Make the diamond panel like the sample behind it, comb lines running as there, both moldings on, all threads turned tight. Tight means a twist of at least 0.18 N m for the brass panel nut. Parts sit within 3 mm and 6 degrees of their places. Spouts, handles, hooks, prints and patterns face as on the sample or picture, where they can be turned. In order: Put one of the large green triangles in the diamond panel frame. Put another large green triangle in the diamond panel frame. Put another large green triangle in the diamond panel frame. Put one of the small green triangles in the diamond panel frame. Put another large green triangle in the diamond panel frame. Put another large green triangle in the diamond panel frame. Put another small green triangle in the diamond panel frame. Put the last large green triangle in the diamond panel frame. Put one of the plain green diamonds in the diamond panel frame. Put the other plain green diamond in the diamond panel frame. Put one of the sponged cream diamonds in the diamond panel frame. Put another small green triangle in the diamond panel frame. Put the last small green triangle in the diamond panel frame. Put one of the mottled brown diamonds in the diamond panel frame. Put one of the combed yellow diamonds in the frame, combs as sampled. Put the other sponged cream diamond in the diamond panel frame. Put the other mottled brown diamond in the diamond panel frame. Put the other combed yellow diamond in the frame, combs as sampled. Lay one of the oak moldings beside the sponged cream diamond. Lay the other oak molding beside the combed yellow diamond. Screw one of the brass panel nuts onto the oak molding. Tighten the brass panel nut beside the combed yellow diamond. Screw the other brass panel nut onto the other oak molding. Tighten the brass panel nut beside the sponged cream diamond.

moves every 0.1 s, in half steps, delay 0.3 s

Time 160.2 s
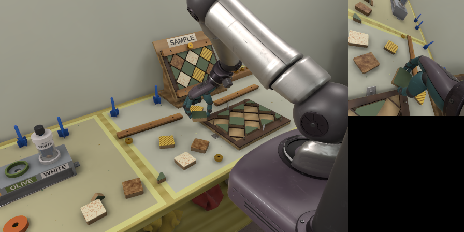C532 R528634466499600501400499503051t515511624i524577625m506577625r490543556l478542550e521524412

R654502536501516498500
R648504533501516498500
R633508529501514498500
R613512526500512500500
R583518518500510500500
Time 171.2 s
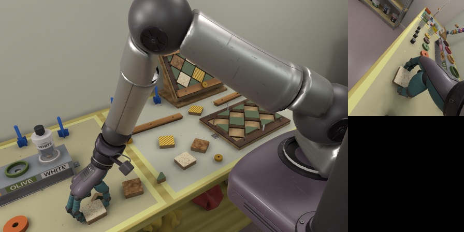C532 R438647366500600500418500443055t515512624i524582626m506581626r490540566l479539559e495521352

Rt500507500i500499500m500497499r500500499l500500499
Rt501512499i500497500m500495499r500500497l500500497
Rt501513499i499495500m500494499
Rr500500497l501501497
R503492499i499493499m500492498r500500497
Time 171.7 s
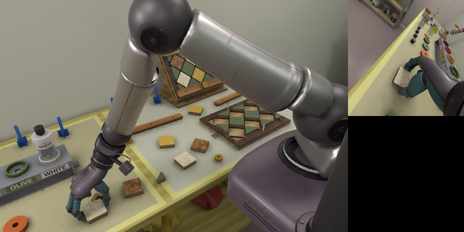C532 R438647366500600500418500443052t515513625i524580626m506579626r490540564l478539557e495521352

R503482499l501501498
R510464506500504500500t500512498i500494499r500500497l500500498
R522446520500508500500
R546438542500512500500r500501497l500500498
R572444568500514500500
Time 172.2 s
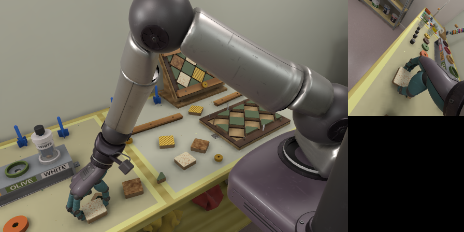C532 R439643366500600500417500444051t515512624i524579625m507578625r490540560l479540554e496519352

R594460589500518500500e537454532
R606476601500520500500t500513499r500501498l500501498e529468542
R611488605500520500500e522478548
R613494605500520500500e517486554
R615498606500522500500t501513499r500502499l500501500
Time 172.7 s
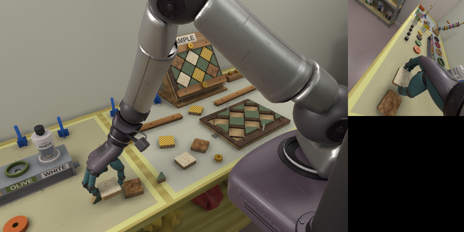C532 R453634380500600500412500453051t515512624i524579625m507578625r490541557l478541552e504509357

R615498606500522500500
R615500606501522498500
R612498607501520498500
R613500605501520498500e512512572
R613500605500520500500e513516574
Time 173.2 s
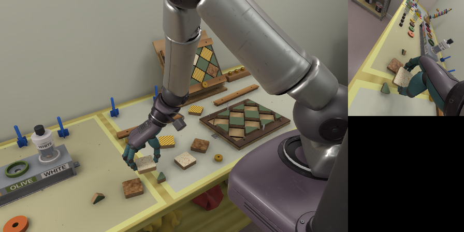C532 R477634402499600500405499468051t515512624i524579625m507578625r490543556l478542551e508507370

R613500605500522500500e516520578
R612498607500522500500e521522582
R612498607500520500500e525524583
R614498608500520500500e530528585
R615498606500520500500e535532585
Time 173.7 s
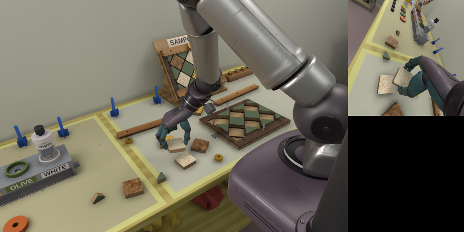C532 R500634424500600500402500482051t515512624i524579625m507578625r490543556l478542551e511510386

R615498606500522500500
R613500605500522500500
R613500605500522500500
R613500605501520498500
R612498607501520498500
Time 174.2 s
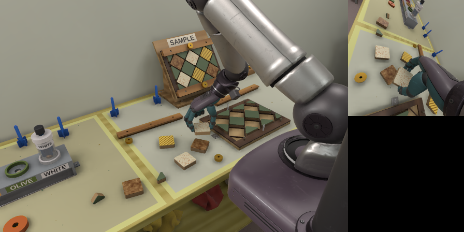C532 R526634449500600500400500499051t515512624i524579625m507578625r490543556l478542551e519516403

R609500604500520500500
R605502598500520500500
R594504587502518501500
R579506572502514501500
R558510553502510501500
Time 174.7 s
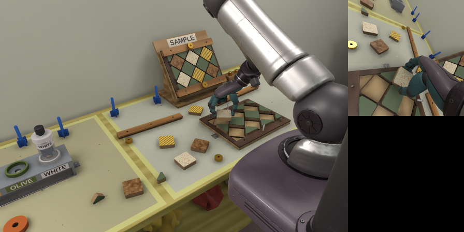C532 R549634471500600499401500514051t515512624i524579625m507578625r490543556l478542551e532525420

R540516535
R520518519501504498500
R510518508
R504512501
R501508498502500501500m499494500
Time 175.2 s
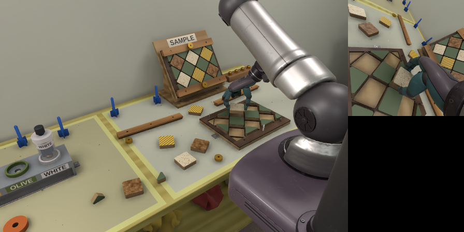C532 R559637480500600500402500520051t515512624i524579625m507578625r490543556l478542551e541532427

hold
R501500498
hold
hold
hold
